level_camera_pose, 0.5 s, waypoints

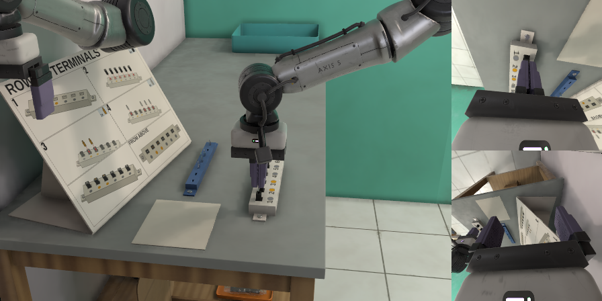R -321 254 714, 0 100 0, -99 0 17, 94. L 51 451 844, 0 100 1, -98 0 17, 1. Camera 519, -1 42 91, 100 2 0
R420564428500600500401500517094 L513613461500600501402500517001

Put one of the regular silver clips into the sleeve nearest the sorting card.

L513615461500600501402500517000
